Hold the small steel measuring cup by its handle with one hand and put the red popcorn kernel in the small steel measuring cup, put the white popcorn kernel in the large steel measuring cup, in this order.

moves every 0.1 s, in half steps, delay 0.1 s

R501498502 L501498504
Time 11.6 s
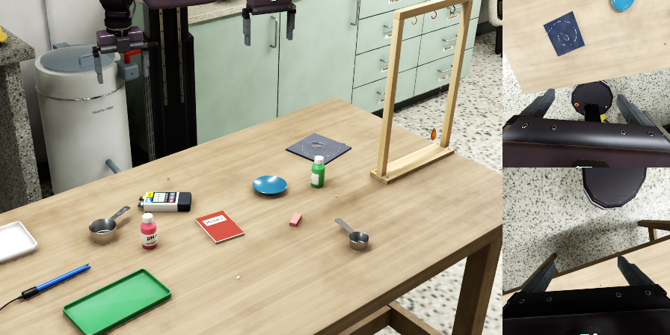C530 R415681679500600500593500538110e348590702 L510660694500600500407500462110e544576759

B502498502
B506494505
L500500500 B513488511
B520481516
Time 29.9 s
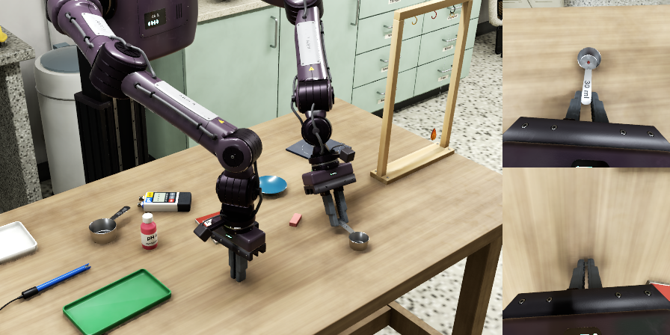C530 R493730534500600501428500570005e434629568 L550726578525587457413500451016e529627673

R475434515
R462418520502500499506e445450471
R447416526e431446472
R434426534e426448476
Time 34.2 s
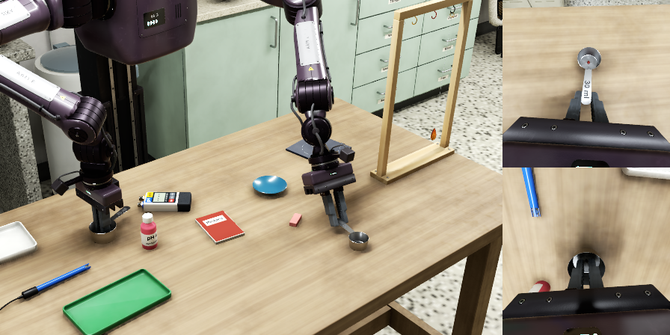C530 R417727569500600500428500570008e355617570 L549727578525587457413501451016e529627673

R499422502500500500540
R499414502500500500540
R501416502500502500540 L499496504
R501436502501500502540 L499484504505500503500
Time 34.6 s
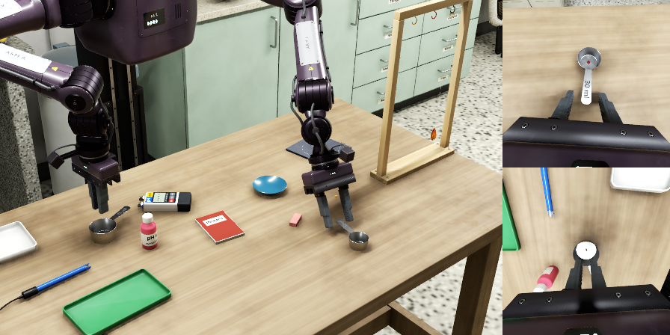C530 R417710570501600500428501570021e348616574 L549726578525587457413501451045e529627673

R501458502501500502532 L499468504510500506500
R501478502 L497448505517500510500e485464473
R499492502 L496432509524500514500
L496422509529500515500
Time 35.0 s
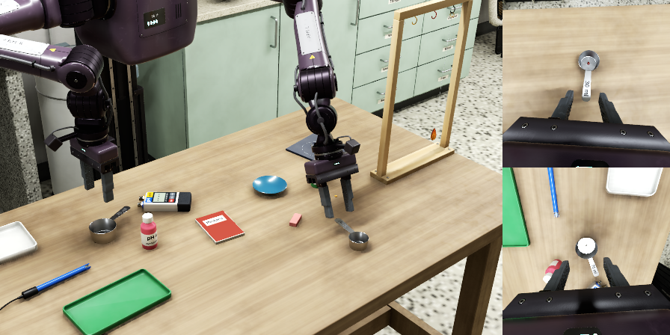C530 R417702569500600500429500570060e346616576 L549718578520592466413500451045e528622670

L495426512527500516500
L494440510522500513500
L496460509515500509500
L497478505
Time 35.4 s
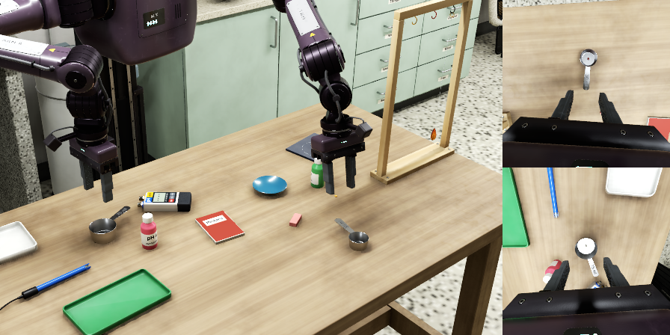C530 R417702569500600500429500570060e346616576 L548704580510598483413500451045e520615661

L500492506
hold
hold
hold
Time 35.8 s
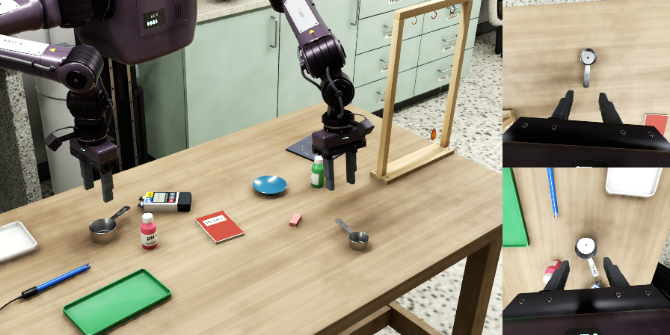C530 R417702569500600500429500570060e347616576 L549702580509598485413500451045e518614659

hold
R501500502 L498500507
hold
L498498507
hold
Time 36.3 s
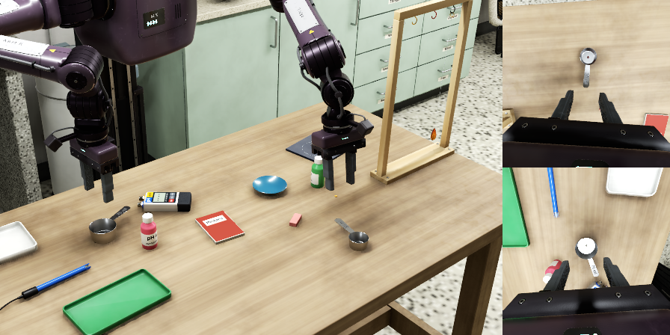C530 R417702569500600500429500570060e347616576 L548702580509598485413500451045e518614660

hold
hold
hold
hold
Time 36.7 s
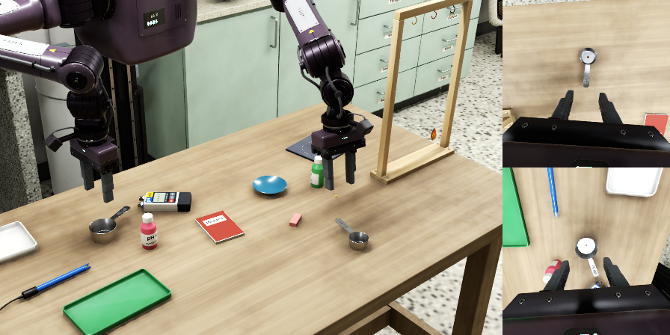C530 R417702569500600500429500570060e347616576 L548702580509598485413500451045e518614660

hold
hold
hold
hold
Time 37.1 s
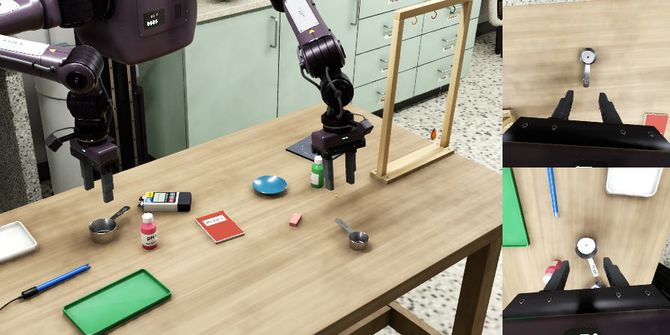C530 R417702569500600500429500570060e347616576 L548702580509598485413500451045e518614660

done
